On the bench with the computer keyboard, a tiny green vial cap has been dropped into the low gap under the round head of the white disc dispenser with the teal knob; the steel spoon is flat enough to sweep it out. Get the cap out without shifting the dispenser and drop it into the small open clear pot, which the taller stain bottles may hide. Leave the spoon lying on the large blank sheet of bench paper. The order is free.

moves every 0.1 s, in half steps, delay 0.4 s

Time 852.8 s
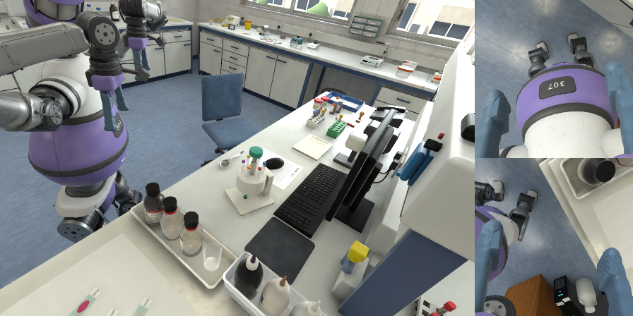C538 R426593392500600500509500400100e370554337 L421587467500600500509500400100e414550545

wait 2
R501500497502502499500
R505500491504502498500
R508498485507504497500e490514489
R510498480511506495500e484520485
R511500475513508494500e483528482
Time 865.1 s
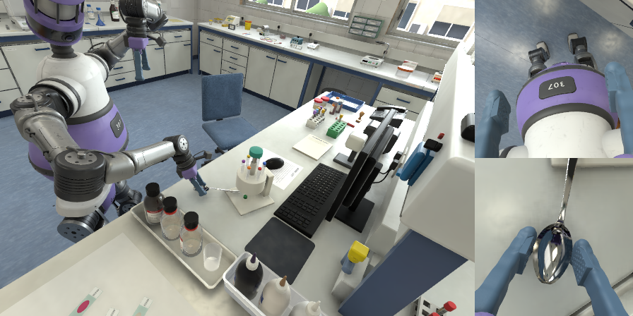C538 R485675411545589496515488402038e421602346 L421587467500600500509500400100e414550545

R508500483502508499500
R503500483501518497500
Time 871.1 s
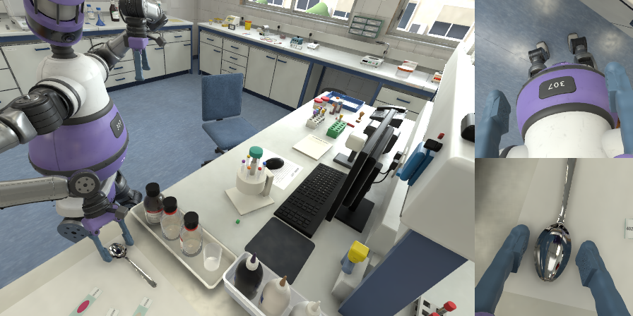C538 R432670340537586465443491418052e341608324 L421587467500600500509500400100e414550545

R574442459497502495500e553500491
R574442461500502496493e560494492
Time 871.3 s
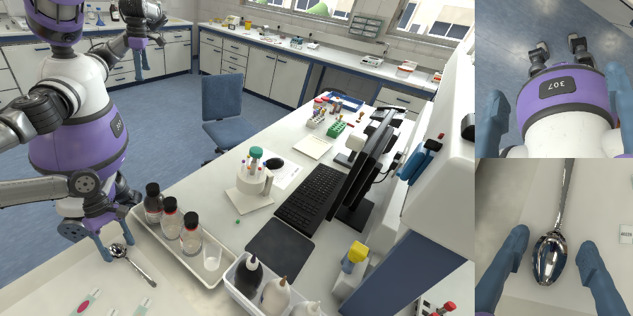C538 R434667338538585464443491418052e341608324 L421587467500600500509500400100e414550545

R579440465501502497500e565488492
R581440471501502497496
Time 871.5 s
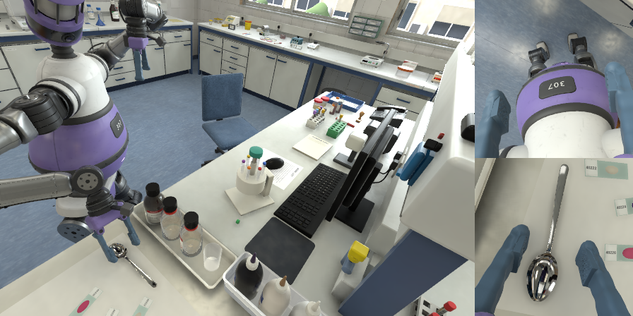C538 R441661334540584463443491418052e344608323 L421587467500600500509500400100e414550545

R583444479502504499500
R584446487503504501496
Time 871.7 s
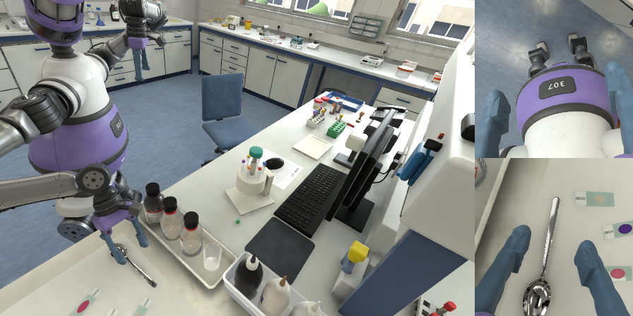C538 R449654330541583462442492419045e350608322 L421587467500600500509500400100e414550545

R590450498504502500500
R590456509504502500496
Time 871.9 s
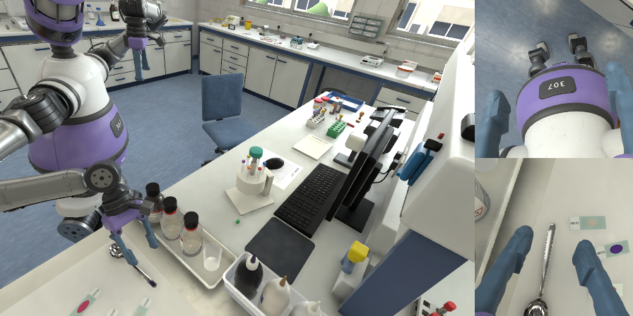C538 R458647326541583463442493419041e357606321 L421587467500600500509500400100e414550545

R590470527505502502500
R590484542505504502496
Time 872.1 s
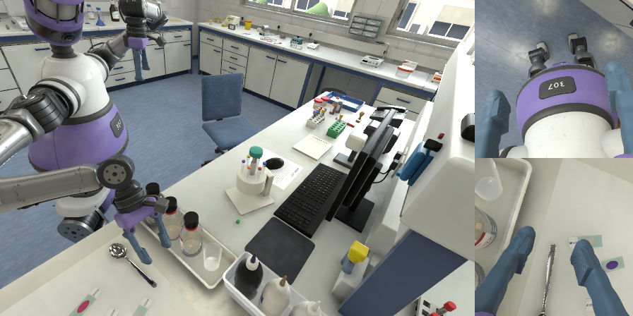C538 R467641324540584463440493420037e366604321 L421587467500600500509500400100e414550545

R583500556506504504500e588470538
R573516567507502506496e581476542
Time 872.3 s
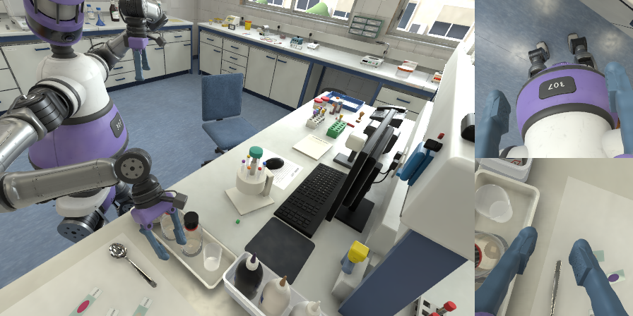C538 R477636324540585465440495420033e376600322 L421587467500600500509500400100e414550545

R564528572507502506500
R555544576509502505500
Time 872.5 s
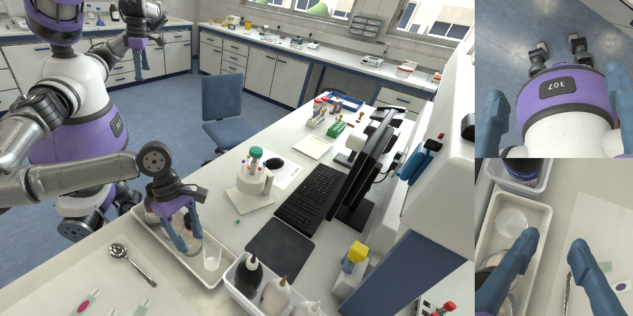C538 R488633328538586466439496421029e387597325 L421587467500600500509500400100e414550545

R547552577509502505500
R541556578510502507500
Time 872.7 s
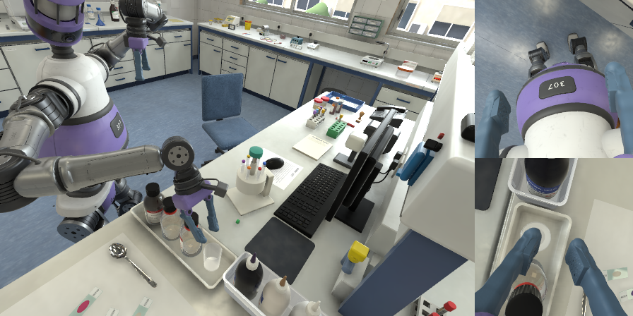C538 R497634334536588468438497422025e397594329 L421587467500600500509500400100e414550545

R535560576510502507500
R532564573508500507500
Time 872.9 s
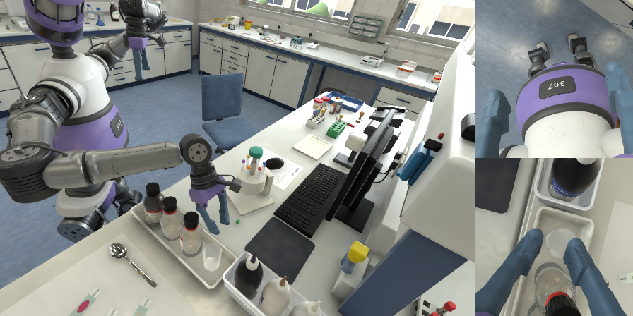C538 R503637343533590470437497422024e406592335 L421587467500600500509500400100e414550545

R528568573507500506500
R524570570505500506500
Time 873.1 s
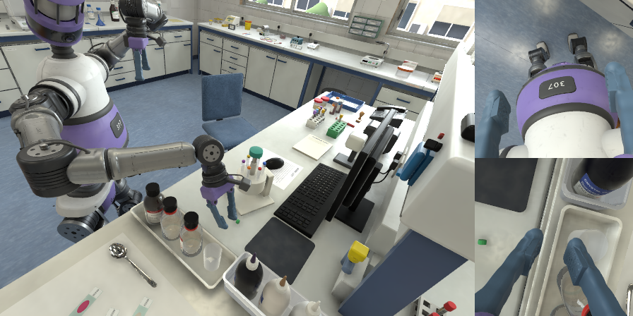C538 R508643351531591473437499423024e414593340 L421587467500600500509500400100e414550545

R521572565505500506500
R520568557505500506500
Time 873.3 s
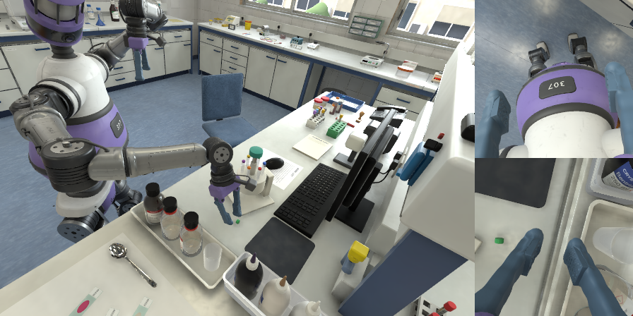C538 R512650360528593476436500423024e420595345 L421587467500600500509500400100e414550545

R512558541504500505500
R507542525504500503500
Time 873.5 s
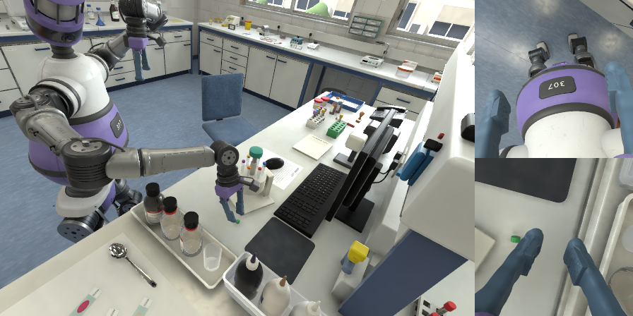C538 R515658368525594478436500423024e425597350 L421587467500600500509500400100e414550545

R504522509
hold
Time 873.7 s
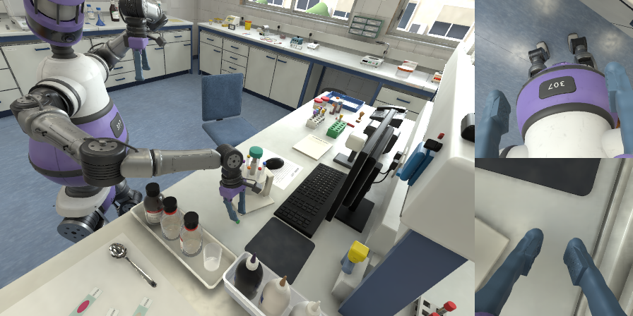C538 R517666375523595480436499423024e430601356 L421587467500600500509500400100e414550545

hold
hold
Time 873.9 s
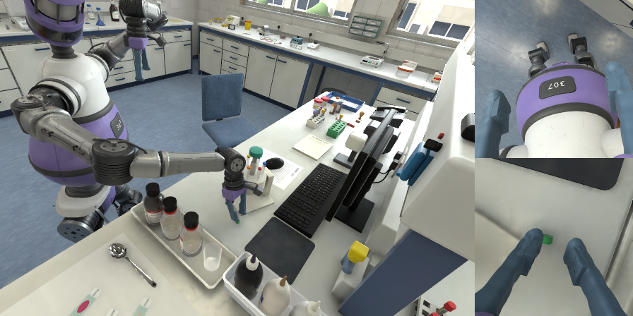C538 R519672379521596481436499423024e433604361 L421587467500600500509500400100e414550545

hold
hold
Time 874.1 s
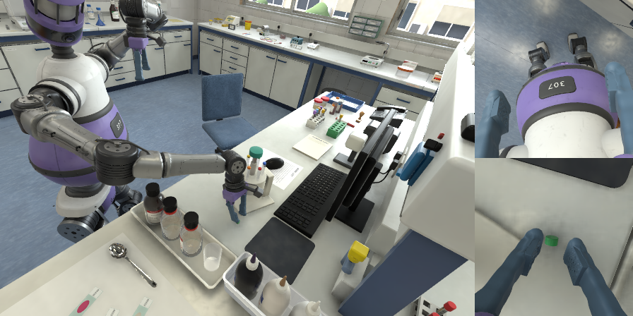C538 R519674380520596482436499423024e434606363 L421587467500600500509500400100e414550545

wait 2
R501504497497500495500
R503512496492500488500
R502518499489500485500
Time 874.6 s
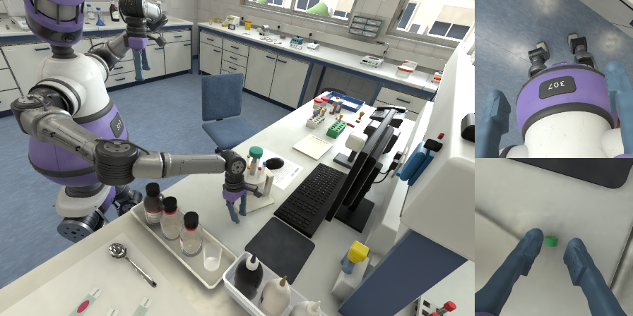C538 R519674380521596482436499423024e434606362 L421587467500600500509500400100e414550545

R503518501489498485500
R504518500490498487500
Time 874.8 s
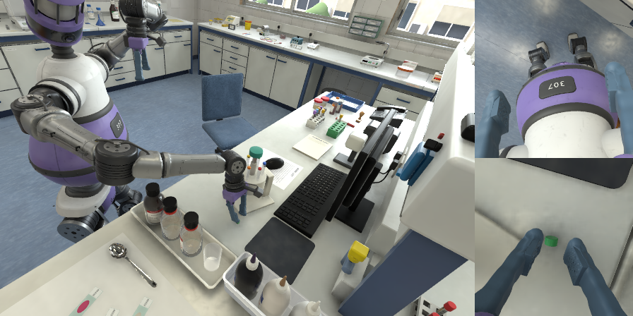C538 R519674380521596482436500423024e434605362 L421587467500600500509500400100e414550545

R504518498494500492500
R502516499
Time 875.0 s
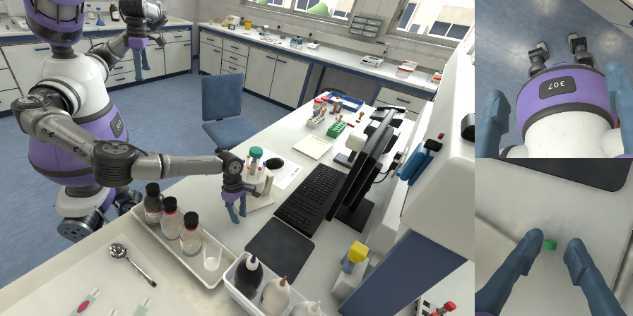C538 R519675379526594478436500423024e433606361 L421587467500600500509500400100e414550545

R501516497499500498500
R501510497
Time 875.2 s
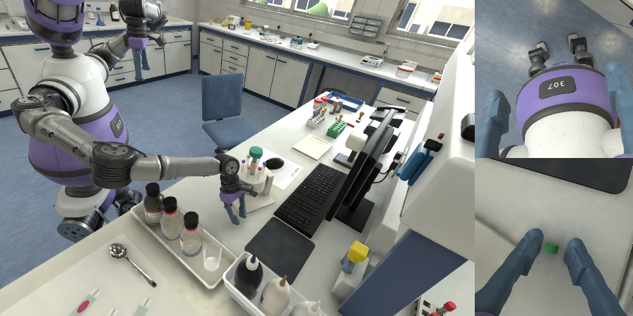C538 R520677379532591475437500423024e432606360 L421587467500600500509500400100e414550545

hold
hold
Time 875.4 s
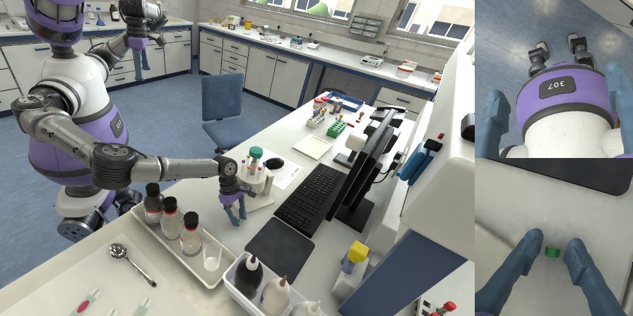C538 R520679379534590473437501423024e432607360 L421587467500600500509500400100e414550545

R500502500500500500482
hold
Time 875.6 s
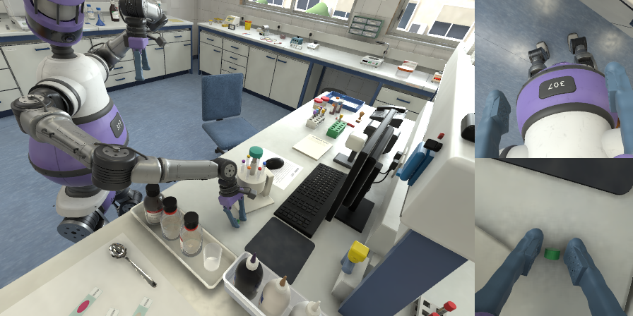C538 R520681379534590473436501423024e432608360 L421587467500600500509500400100e414550545

hold
hold
hold
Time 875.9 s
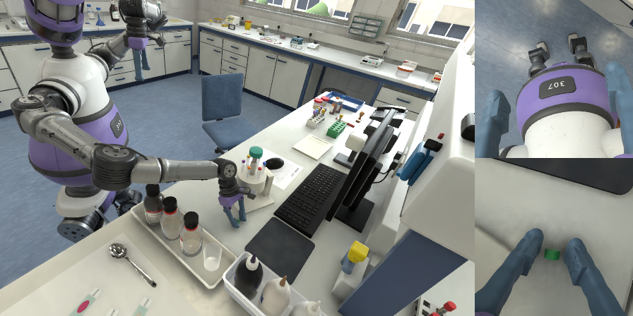C538 R520681379534590473437501423024e432608360 L421587467500600500509500400100e414550545

hold
R500490500
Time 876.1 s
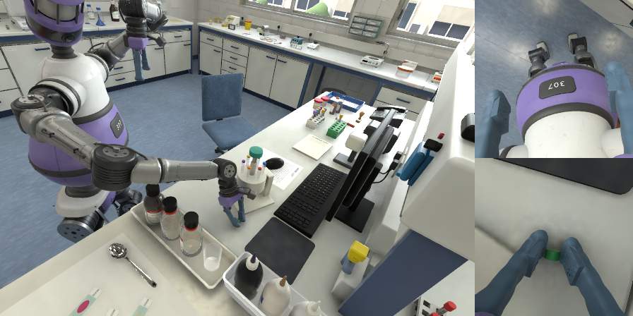C538 R520681379534590473436501423015e432608360 L421587467500600500509500400100e414550545

R498474501
R496460502
R495454504
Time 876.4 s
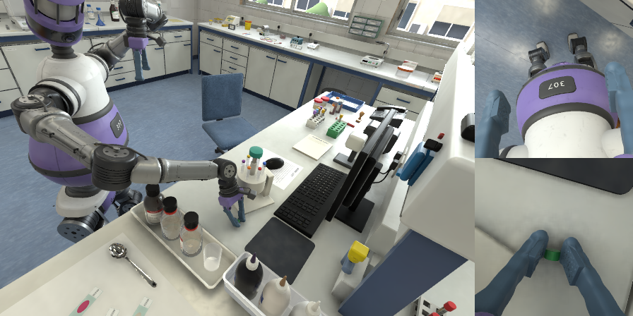C538 R520681379534590473436501423014e432608360 L421587467500600500509500400100e414550545

R495458504
R497470504
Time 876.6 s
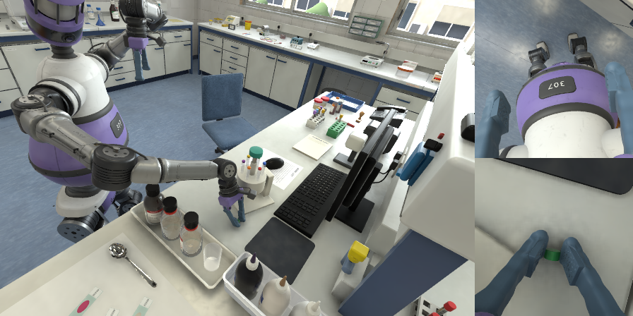C538 R520680379534590473437501423014e432608360 L421587467500600500509500400100e414550545

R499482503
hold
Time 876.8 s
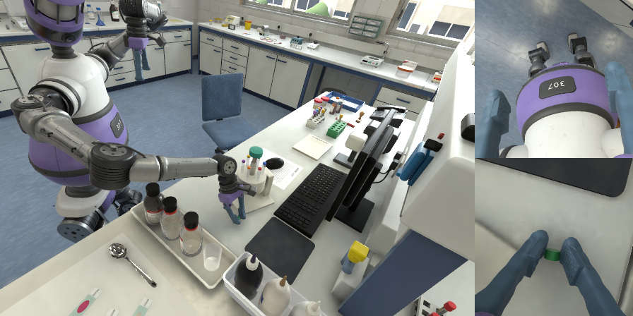C538 R520676379535590473437501423014e432606359 L421587467500600500509500400100e414550545

hold
hold
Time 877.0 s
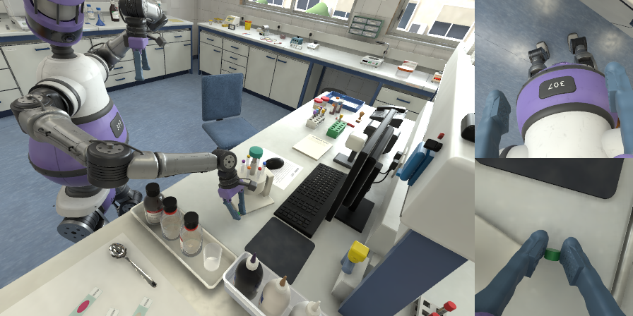C538 R519671379535590473437501423014e431604358 L421587467500600500509500400100e414550545

hold
hold
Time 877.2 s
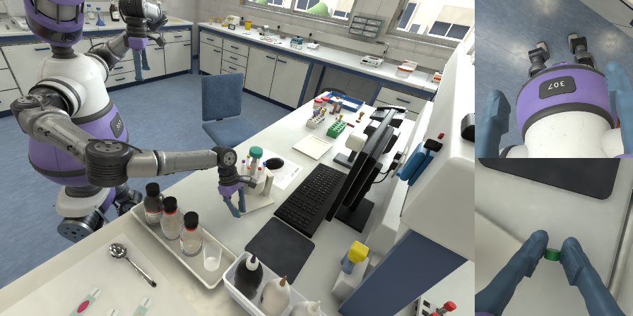C538 R519669380535590473437501423014e431603358 L421587467500600500509500400100e414550545

R500502500
hold
hold
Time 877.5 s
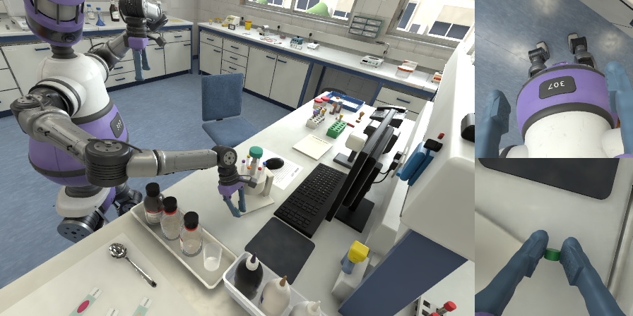C538 R519669380534590473437501423014e431603358 L421587467500600500509500400100e414550545

hold
R491480485503496507500
R479460465508492512500e478474471
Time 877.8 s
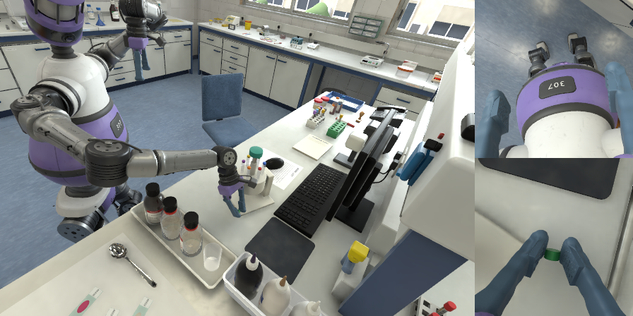C538 R519669380534590473437501423014e431603358 L421587467500600500509500400100e414550545

R471452443514490516500
R465454426515486522500
R464458418516484526500
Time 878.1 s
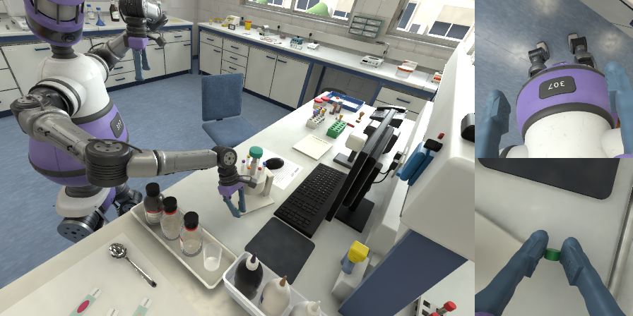C538 R519669380534590473437501423014e431603358 L421587467500600500509500400100e414550545

R465464415517484527500
R464468413514482526500
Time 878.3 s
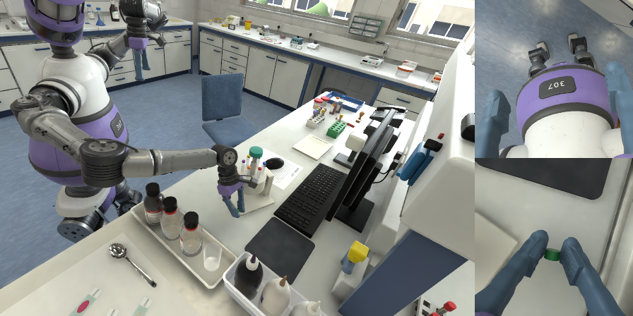C538 R517665376531592476439500421014e429600355 L421587467500600500509500400100e414550545

R464472413512484525500
R463482416509488520500
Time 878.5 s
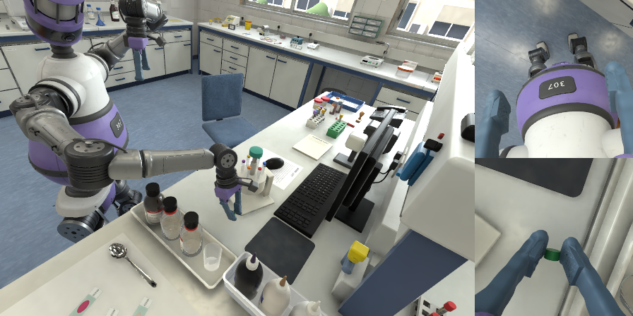C538 R513660368525595483443500418014e425598350 L421587467500600500509500400100e414550545

R467492425507490515500
R476508443
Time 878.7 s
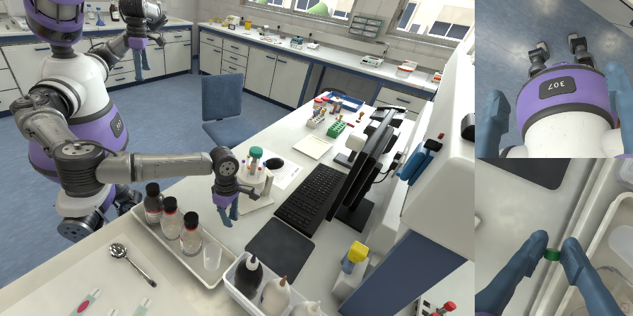C538 R509655358516598491448500415014e422597347 L421587467500600500509500400100e414550545

R485520463499498503500
R493516481
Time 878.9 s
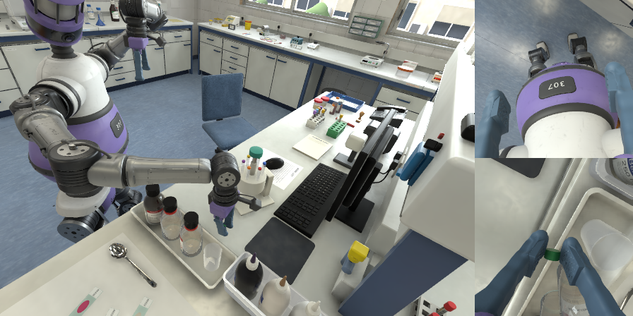C538 R505652348506600497454500411014e422597346 L421587467500600500509500400100e414550545

R497504495
hold
